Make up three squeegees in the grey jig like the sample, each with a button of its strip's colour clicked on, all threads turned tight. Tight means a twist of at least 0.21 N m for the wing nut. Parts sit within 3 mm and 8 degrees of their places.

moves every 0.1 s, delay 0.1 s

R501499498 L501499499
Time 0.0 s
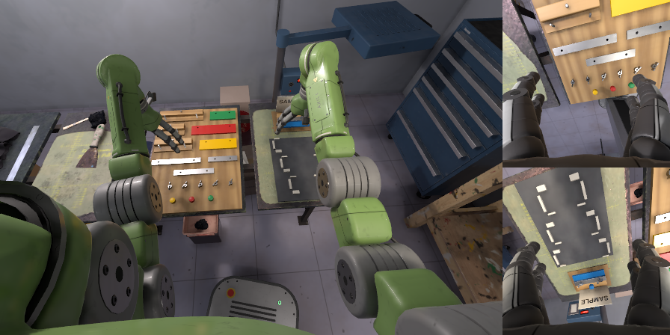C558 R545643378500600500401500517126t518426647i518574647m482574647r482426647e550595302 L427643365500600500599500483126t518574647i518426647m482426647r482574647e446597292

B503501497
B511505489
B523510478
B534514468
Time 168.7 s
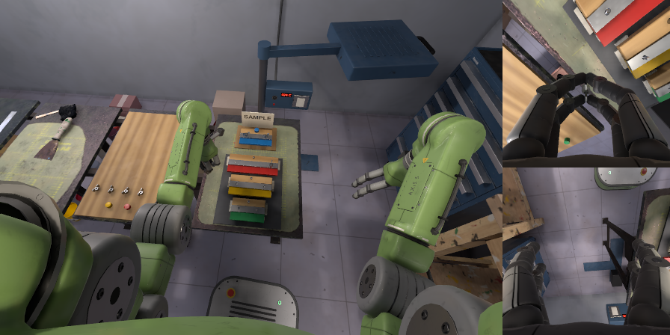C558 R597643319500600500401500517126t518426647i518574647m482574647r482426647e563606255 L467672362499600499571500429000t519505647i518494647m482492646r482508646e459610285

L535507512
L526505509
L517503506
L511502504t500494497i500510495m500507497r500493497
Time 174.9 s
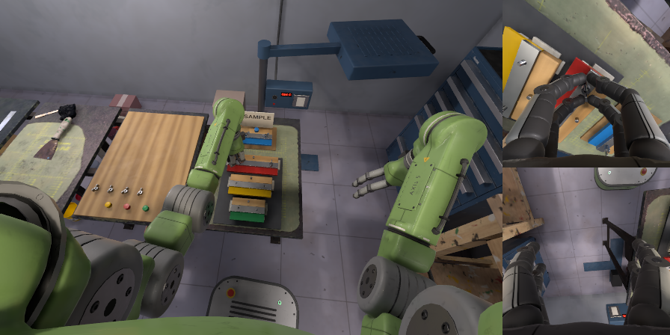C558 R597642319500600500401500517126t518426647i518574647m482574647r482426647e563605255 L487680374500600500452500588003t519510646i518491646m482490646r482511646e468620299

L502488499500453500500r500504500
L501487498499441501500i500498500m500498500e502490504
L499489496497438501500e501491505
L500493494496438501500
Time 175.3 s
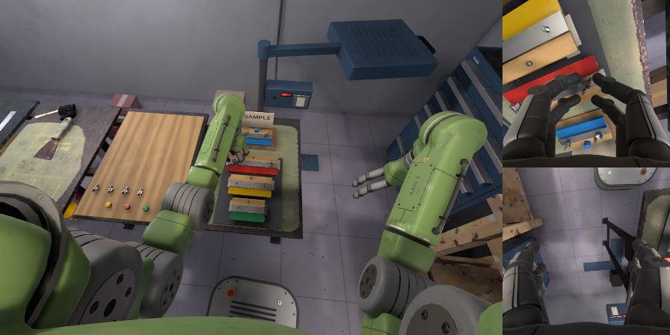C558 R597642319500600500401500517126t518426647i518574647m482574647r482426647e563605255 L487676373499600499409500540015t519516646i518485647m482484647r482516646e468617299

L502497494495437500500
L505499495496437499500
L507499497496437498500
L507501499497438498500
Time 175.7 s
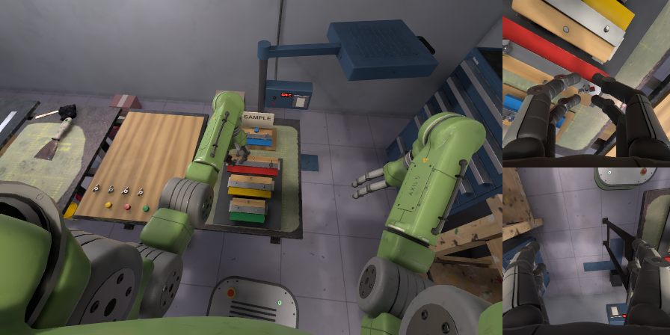C558 R597643319500600500401500517126t518426647i518574647m482574647r482426647e563605254 L489675371503600494411500454015t519516646i518485647m482484646r482516646e468613300

L506502503498438498500
L504505505499438499500
L502508507500438500500
L500508507501438500500
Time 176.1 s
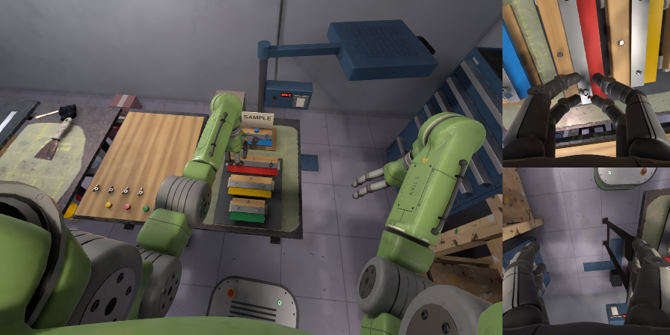C558 R597643319500600500401500517126t518426647i518574647m482574647r482426647e563605255 L491677373510599497481499402015t519516646i518485647m482484646r482516646e467610300

L499505506501446500500e499503496
L499503500501487500500
L500501494500533500500
L500499492500557499500
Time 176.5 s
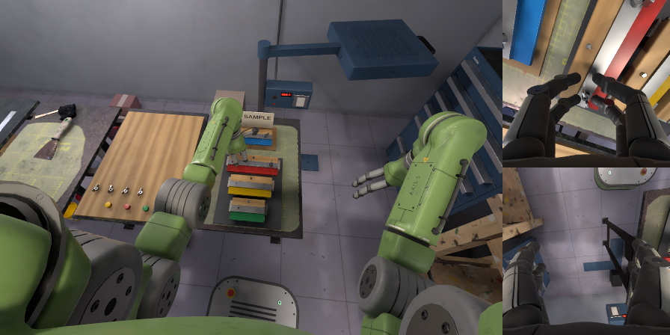C558 R597642319500600500401500517126t518426647i518574647m482574647r482426647e563605255 L491679375510600502524500403015t519516646i518485647m482484646r482516646e467611298

L499499492500562499500
L497499492500563500500
L495499492500562500500
L493499493500562500500
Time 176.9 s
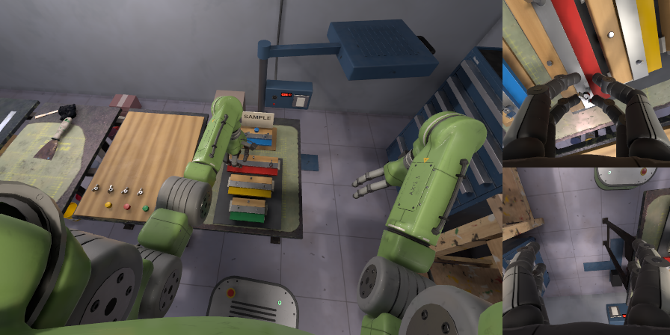C558 R597642319500600500401500517126t518426647i518574647m482574647r482426647e563605255 L491679371508599494440500420015t519516646i518485647m482484647r482517646e467612300

L492499495500562500500r500499500
L491500497500563500500m500501500r500498500
L491500498500562500500
L492499500500563500500e503510501
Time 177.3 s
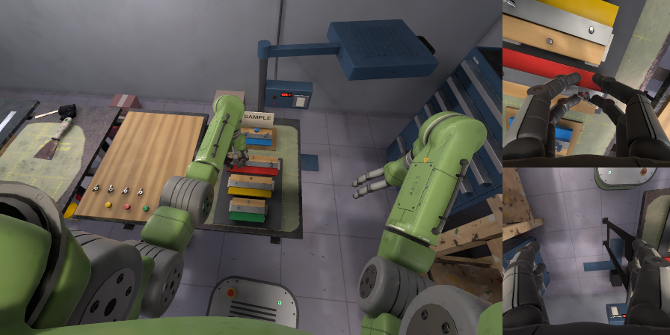C558 R597642319500600500401500517126t518426647i518574647m482574647r482426647e563605255 L487679370501599490400500497015t519516646i518485647m482484647r482516647e468613301

Re501501502 L492499502500562500500e502512501
L493499504500562500500r500498500
L495499504500554500500
L499498500500513500500
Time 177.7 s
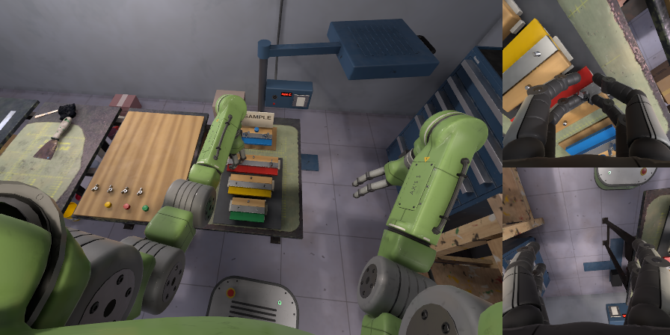C558 R597642319500600500401500517126t518426647i518574647m482574647r482426647e563605255 L484678371492599493434500575015t519516646i518485647m482484647r482516647e469617301

L503495496500468500500
L506493494500443500500
L507493495500438500500r500500499
L508493497500437500500r500501500
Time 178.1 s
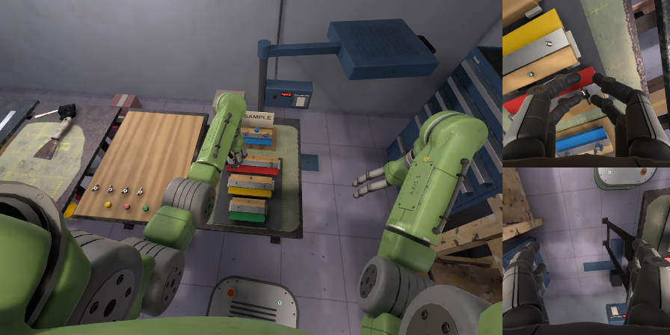C558 R597642319500600500401500517126t518426647i518574647m482574647r482426647e563605255 L485677370496599490408500540015t519516646i518485647m482485647r482515647e469615301

L507494499500437500500
L507495501500437500500
L507496502500437500500e498494499
L506498504500437500500e498497498
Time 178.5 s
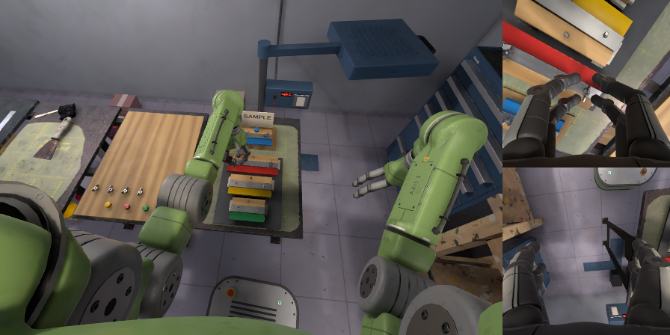C558 R597642319500600500401500517126t518426647i518574647m482574647r482426647e563605255 L489674370505599491412500453015t519516646i518485647m482485647r482515647e468610301

L505499505500438500500e498498497
L503499506500438500500
L501499507500437500500
L499499508501438500500
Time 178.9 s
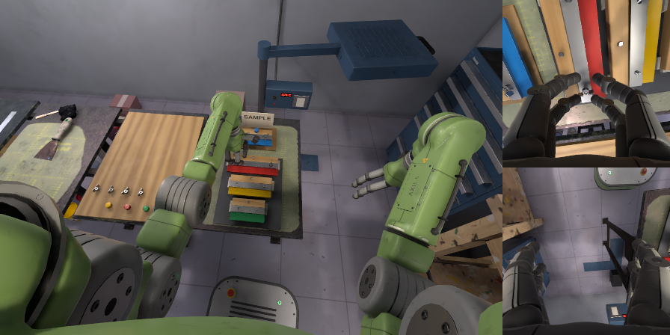C558 R597643319500600500401500517126t518426647i518574647m482574647r482426647e563606255 L491675373510599498482499402015t519516646i518485647m482485647r482515647e467610300

L498499508501438500500
L496500506500437500500
L495499505500441500500
L497499503501463500500
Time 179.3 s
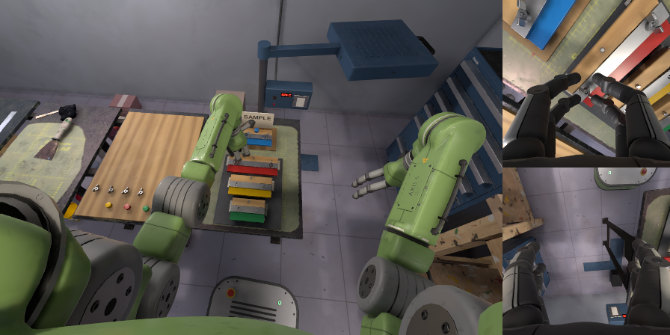C558 R597643319500600500401500517126t518426647i518574647m482574647r482426647e563606255 L490675377508600506565500424015t519516646i518485647m482485647r482515647e467608298

L499499500501485500500
L499500499
L499499499
L499500499
L499507499
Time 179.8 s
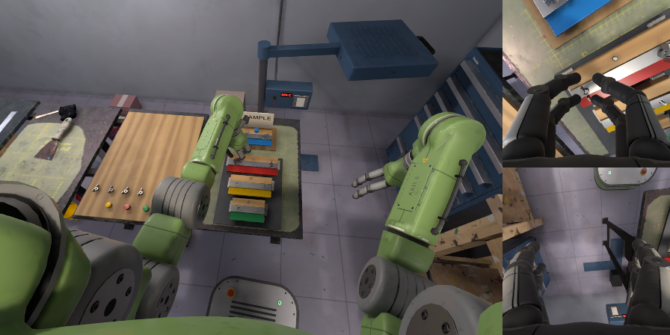C558 R597643319500600500401500517126t518426647i518574647m482574647r482426647e563606255 L490675377506599508581500441015t519516646i518485647m482485647r482515647e467607297

L500514499500505500500
L502511497500525500500
L504504494500547500500
L503501492500560500500e499507503
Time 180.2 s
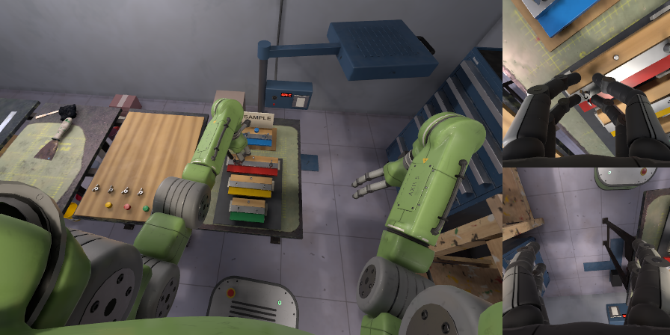C558 R597643319500600500401500517126t518426647i518574647m482574647r482426647e563606255 L490679377507599507572500430015t519516646i518485647m482485647r482515647e467609298

Re501500501 L502500491500563500500e500508505
L500499490500563499500
L498499491500563499500
L496500491500562500500r500499499
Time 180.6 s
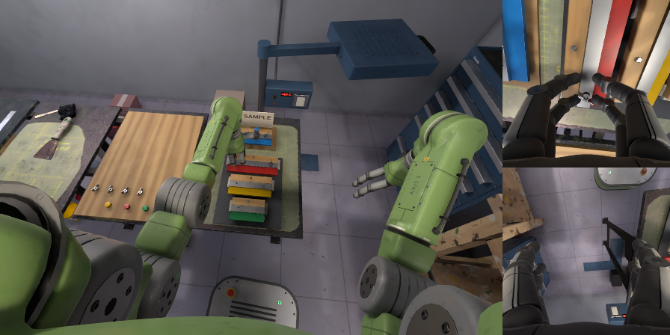C558 R597642319500600500401500517126t518426647i518574647m482574647r482426647e563605255 L491679374510599499492500400015t519516646i518485647m482484647r482516647e467611299

L495499492500562500500
L494499493500563500500r500498499
L493499495500563500500
L492499497500562500500
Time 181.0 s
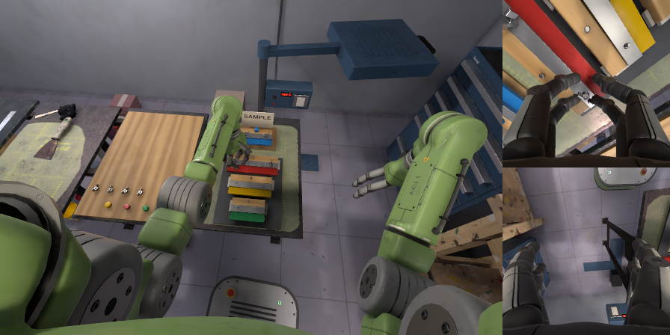C558 R597642319500600500401500517126t518426647i518574647m482574647r482426647e563605255 L489679370506599492417500444015t519516646i518485647m482484647r482516647e467612300

L491499498500563501500
L491499500500563501500
L492499502500563500500
L493499504500563500500r500498499
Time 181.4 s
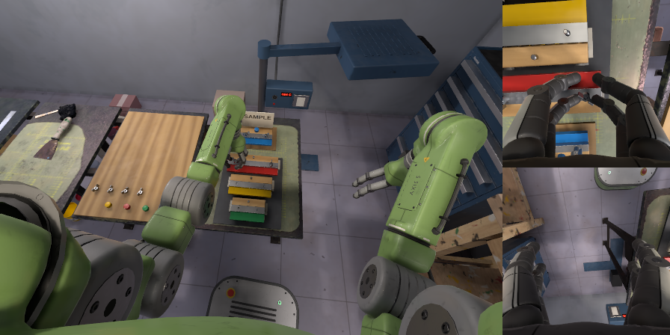C558 R597642319500600500401500517126t518426647i518574647m482574647r482426647e563605255 L486679370497599490404500529015t519516646i518485647m482484647r482516647e468614301

L495499504500554500500r500497499
L499497500500513500500m500501499
L503495496500468500500e500496502
L506493494500443500500e499493503
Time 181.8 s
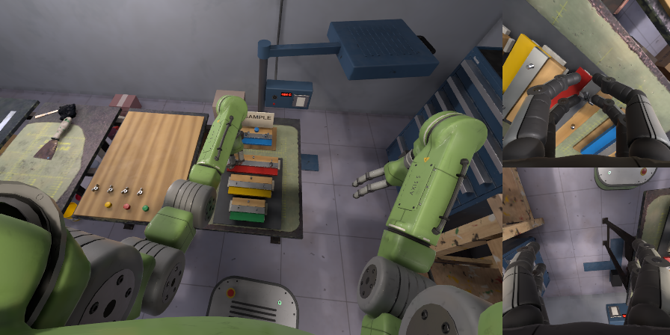C558 R597642319500600500401500517126t518426647i518574647m482574647r482426647e563605255 L484679371492599493440500580015t519516646i518485647m482484647r482516646e469617301

L507493495500437500500r500499500
L508493497500437500500m500499501r500501501
L507494499500437500500
L507495501500437500500
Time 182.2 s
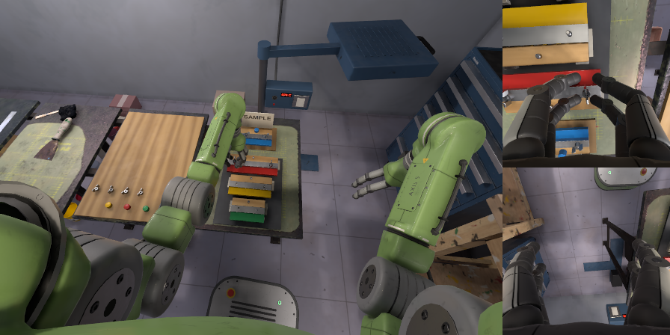C558 R597643319500600500401500517126t518426647i518574647m482574647r482426647e563605255 L487677370499599490400500507015t519516646i518485647m482485646r482514646e468614301

L507496502500437500500r500501500
L506497504500438500500
L505499505500438500500
L503499507500438500500
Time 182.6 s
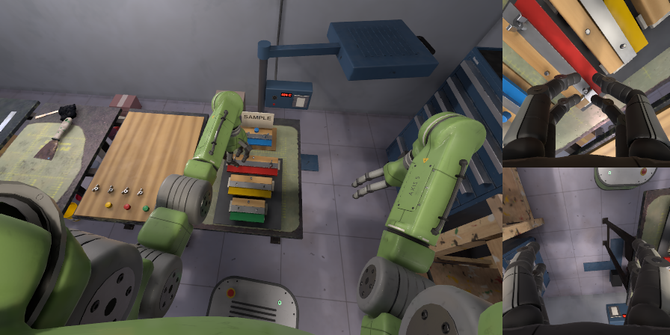C558 R597643319500600500401500517126t518426647i518574647m482574647r482426647e563605255 L490675371507599493432500426015t519516646i518485647m482484647r482515647e468610300

L501500507500437500500
L499499507501437500500e499500495
L498499507501438500500
L497499506501438500500
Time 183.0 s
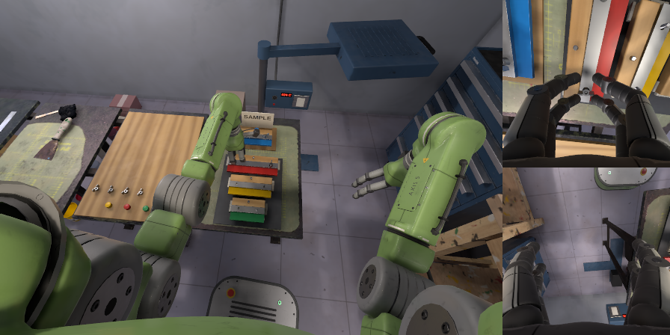C558 R597643319500600500401500517126t518426647i518574647m482574647r482426647e563605255 L491675375510600501515500401015t519516646i518485647m482484647r482516647e467608299

L495499506500441500500
L496500503500462500500
L498499501501485500500
hold
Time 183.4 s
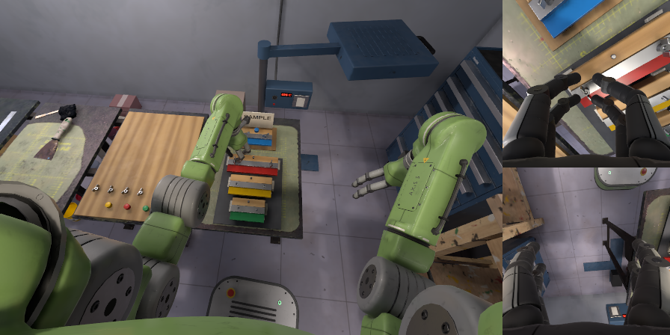C558 R597642319500600500401500517126t518426647i518574647m482574647r482426647e563605255 L490675378506600508579500439015t519516646i518485647m482484647r482516647e467606298

hold
L500508498
L500515498500505500500
L502512496500525500500
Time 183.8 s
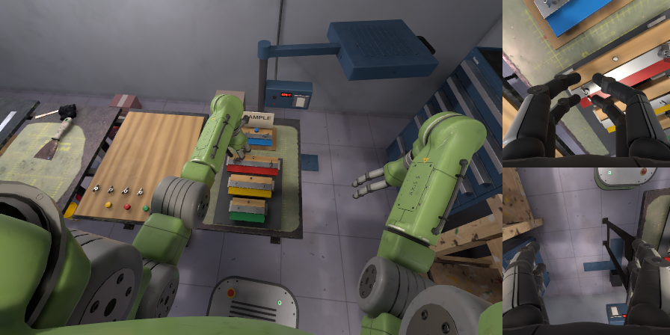C558 R597642319500600500401500517126t518426647i518574647m482574647r482426647e563605255 L490676378506599509581500441015t519516646i518485647m482484647r482516647e467607297

L503504494500547500500
L503500492500560500500
L502500491500563500500
L500499491500563499500r500499500
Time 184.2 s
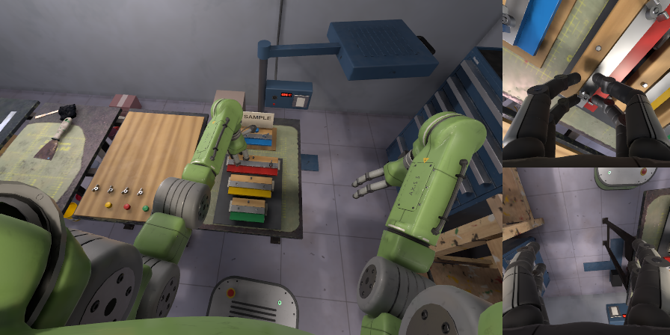C558 R597643319500600500401500517126t518426647i518574647m482574647r482426647e563605255 L491679375509600504537500407015t519516646i518485647m482484647r482516647e467609298

L499499491499562499500e501505507
L497500491499563500500
L495499492500563500500m500501499
L494499493500563500500
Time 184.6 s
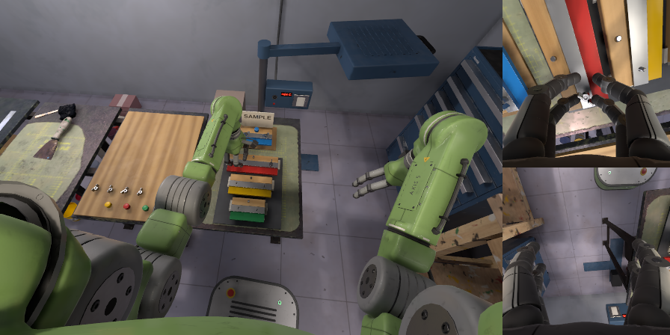C558 R597642319500600500401500517126t518426647i518574647m482574647r482426647e563605255 L491679372509599495450500413015t519516646i518485647m482484647r482516647e467610300

L493499495500562500500m500502499
L492499497500563500500r500498499
L491499498500563500500
L491499500500563500500
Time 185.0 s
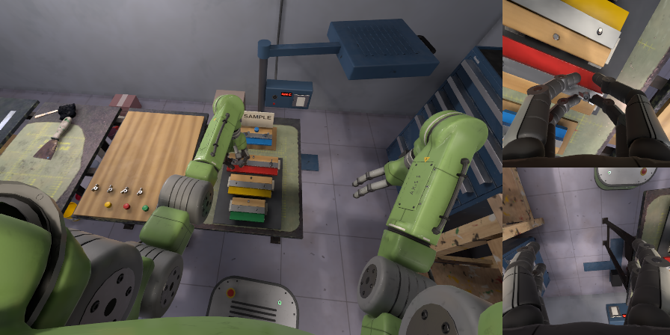C558 R597642319500600500401500517126t518426647i518574647m482574647r482426647e563605255 L488679370502599490401500485015t519516646i518485647m482484646r482516647e468612301

L492500502500563500500
L493500504500562500500m500502500
L495499504500554500500
L499497500500513500500
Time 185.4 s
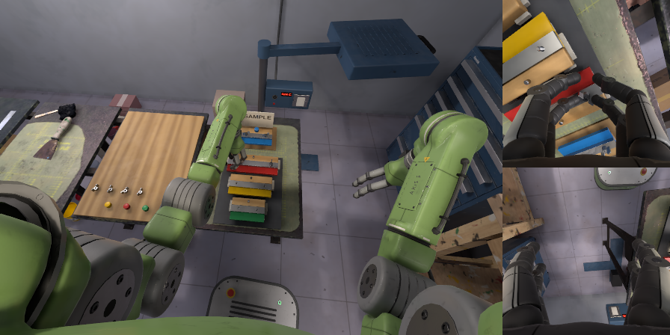C558 R597642319500600500401500517126t518426647i518574647m482574647r482426647e563605255 L484679371493599492426500568015t519516646i518485647m482484646r482516647e469615301

L503495495500468500500
L506493494501443500500m500501500r500497499e499491502
L507493495500437500500m500499500r500499500e499491502
L507494497500437500500r500501501
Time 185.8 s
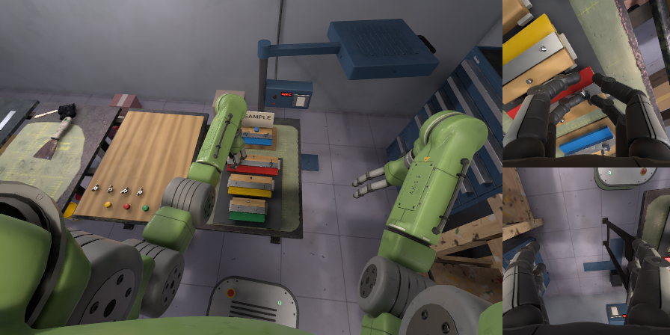C558 R597642319500600500401500517126t518426647i518574647m482574647r482426647e563605255 L485677370495599491413500550015t519516646i518485647m482486647r482514646e469614301

L507494499500438500500
L507495500500438500500r500501500
L507495503500437500500
L506498504500437500500
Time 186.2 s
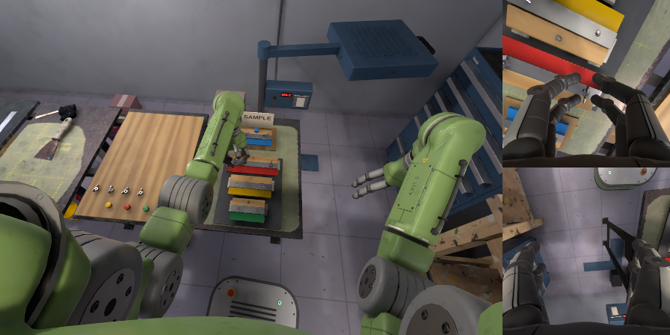C558 R597643319500600500401500517126t518426647i518574647m482574647r482426647e563606255 L489676370503599491407500464015t519516646i518485647m482485647r482515647e468611301

L505499506500437499500
L503499506500438499500
L502499507500438500500e499499496
L500499507500438500500
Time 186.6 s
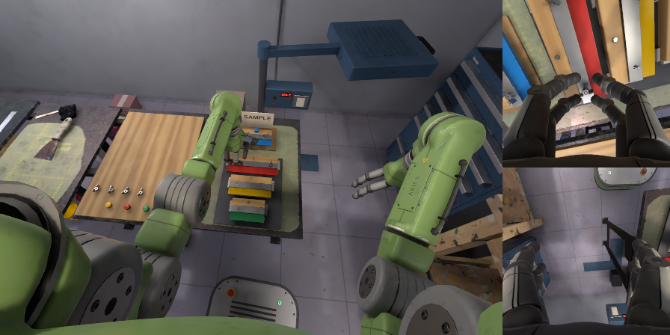C558 R597643319500600500401500517126t518426647i518574647m482574647r482426647e563606255 L491675373510599496471500404015t519516646i518485647m482485647r482515646e467608300

L498500507500437500500
L496499507501437500500
L495499506501442500500
L496499502500463500500
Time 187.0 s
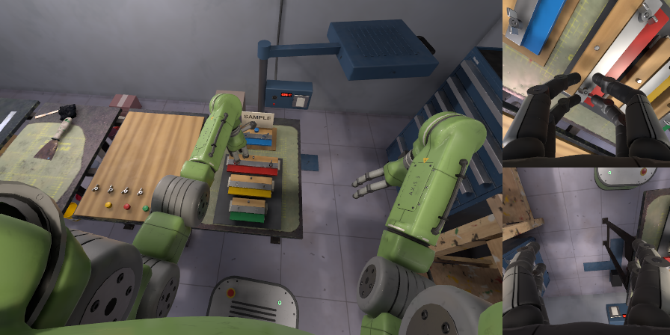C558 R597642319500600500401500517126t518426647i518574647m482574647r482426647e563605255 L491675376509599506557500418015t519516646i518485647m482485647r482515646e467607298

L498499500500485500500
hold
hold
L500507499
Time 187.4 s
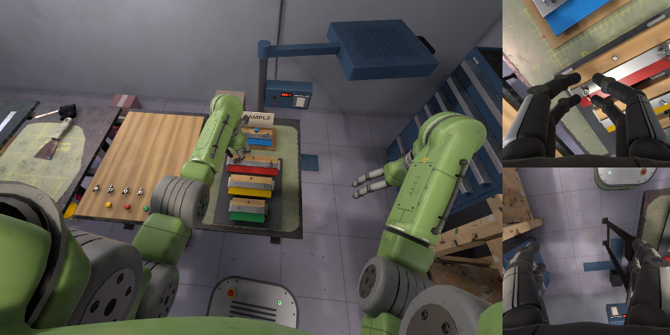C558 R597642319500600500401500517126t518426647i518574647m482574647r482426647e563605255 L490675377506599508581500441015t519516646i518485647m482485647r482515646e467606297

L500514499500504500500
L502512496500525500500
L504505494500548500500
L503501492500560500500
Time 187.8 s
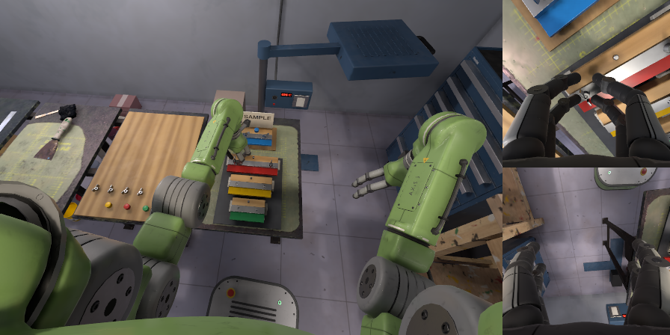C558 R597642319500600500401500517126t518426647i518574647m482574647r482426647e563605255 L490679377507599507572500430015t519516646i518485647m482485647r482515646e467608298

L502499491500562500500
Re500499501 L500499491500563500500e500507505
L498500491500563500500
L497499491500563499500r500499500
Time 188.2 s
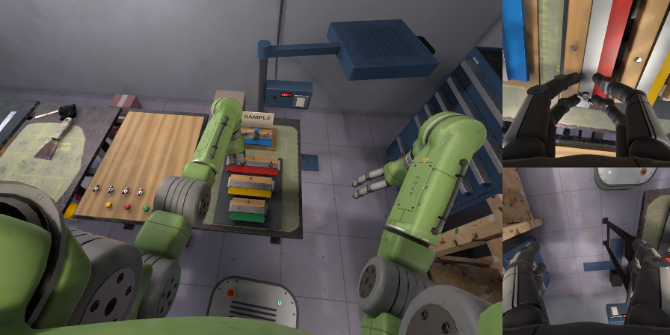C558 R597642319500600500401500517126t518426647i518574647m482574647r482426647e563605255 L491679374510600499493500400015t519516646i518485647m482484647r482516647e467609299

L495499492500563500500
L494499494500562500500
L493500495500563500500m500501500
L492500496500563500500
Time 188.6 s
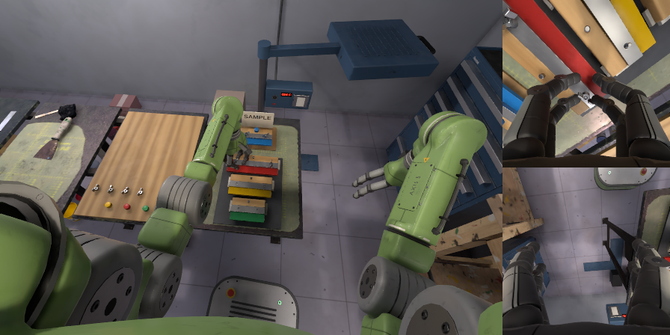C558 R597642319500600500401500517126t518426647i518574647m482574647r482426647e563605255 L489679370506599492418500443015t519516646i518485647m482484647r482516647e468611301

L491499498500563500500r500498500
L491499500500562500500
L492499502500562500500
L493500504500563501500r500497499
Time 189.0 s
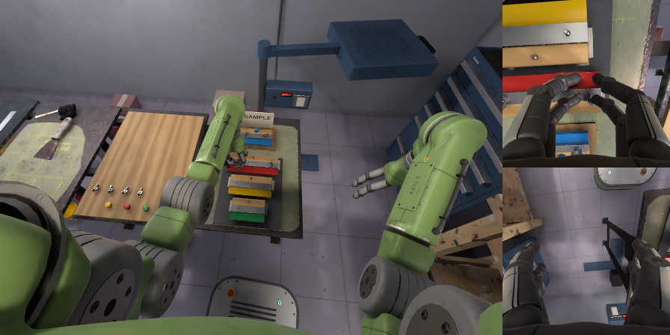C558 R597642319500600500401500517126t518426647i518574647m482574647r482426647e563605255 L486679370497599490404500529015t519516646i518485647m482484647r482516647e468614301

L494499504500555501500
L499497500500513500500
L503495495500468500500
L506493494500443500500e499491503
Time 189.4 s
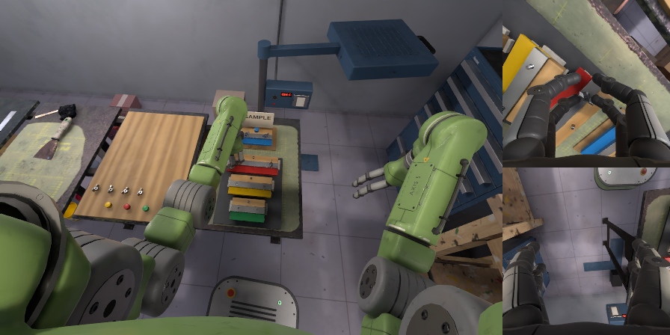C558 R597642319500600500401500517126t518426647i518574647m482574647r482426647e563605255 L484679371492599493439500580015t519516646i518485647m482484647r482516647e469616301

L507493495500438500500r500500499e499492503
L508494497500437500500r500501500
L508494499500437500500
L507495501500437500500
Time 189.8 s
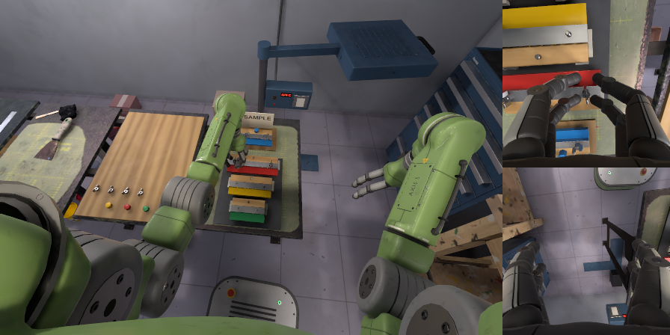C558 R597643319500600500401500517126t518426647i518574647m482574647r482426647e563605255 L487677370499599490400500508015t519516646i518485647m482485647r482514646e468613301

L507496503500438500500
L506498504500438500500r500501500
L505499505500437500500
L503499506501437500500
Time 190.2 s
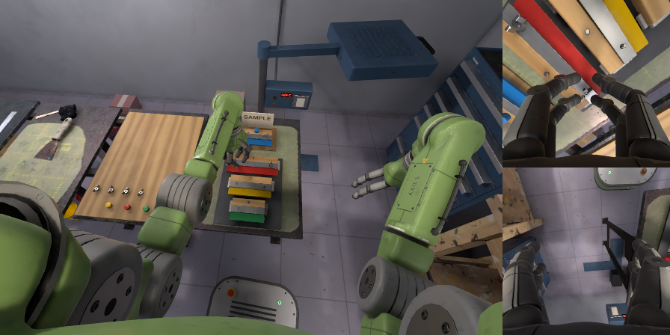C558 R597643319500600500401500517126t518426647i518574647m482574647r482426647e563605255 L490676371507599492432499427015t519516646i518485647m482485647r482515646e468609301

L501499507501437500500
L499499507501438499500
L498499507500438499500e499500497
L496500507500437500500
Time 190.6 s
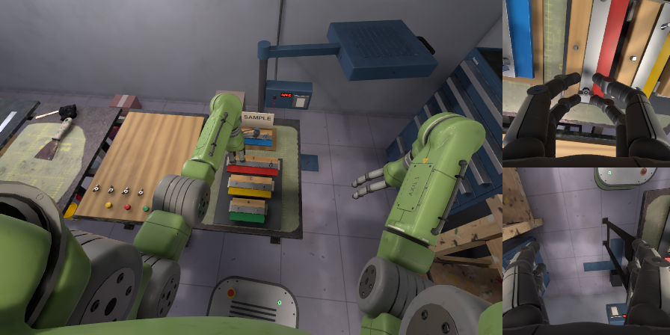C558 R597643319500600500401500517126t518426647i518574647m482574647r482426647e563605255 L491676375510599502515500401015t519516646i518485647m482485647r482516646e467607299

L496499506500442500500
L496499503501463500500
L498499500501485500500
hold
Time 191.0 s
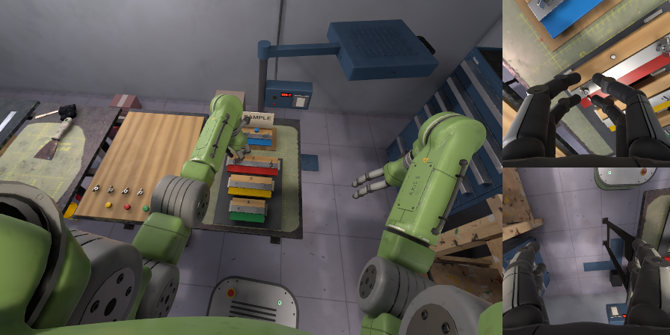C558 R597643319500600500401500517126t518426647i518574647m482574647r482426647e563605255 L490675377507599508579500439015t519516646i518485647m482485647r482516646e467606297

hold
L500507499
L500515499500505500500
L502512496500525500500
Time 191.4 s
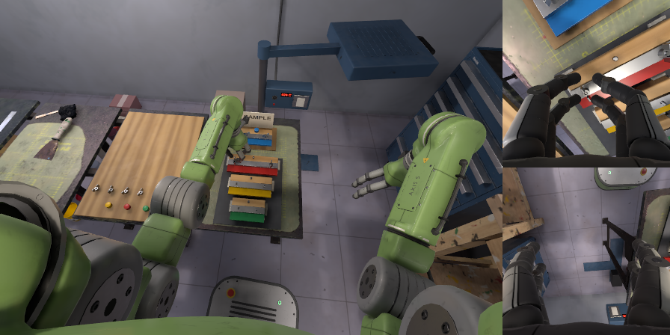C558 R597643319500600500401500517126t518426647i518574647m482574647r482426647e563605255 L490676378506599509581500441015t519516646i518485647m482485647r482516646e467607297

L503504494500548500500
L503500492500560500500
L502500491500562500500
L500499490500563500500
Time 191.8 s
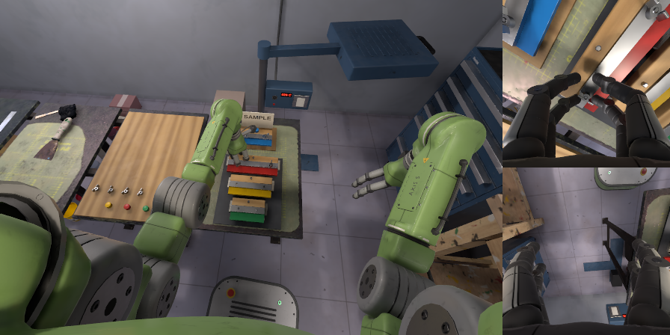C558 R597643319500600500401500517126t518426647i518574647m482574647r482426647e563605255 L491680375510599504537500407015t519516646i518485647m482485647r482516646e467609298

L498500490500563500500r500499500
L497500491500563500500
L495499492499563500500
L494499494499563500500
